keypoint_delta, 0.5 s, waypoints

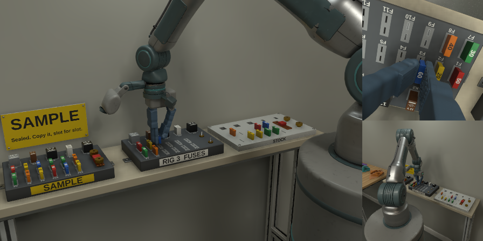R -81 447 1097, 0 100 0, -90 0 -43, 7. Base. Camera 489, -1 34 94, 100 2 0

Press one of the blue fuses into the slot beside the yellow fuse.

R500508500494500497507500503 B500500500
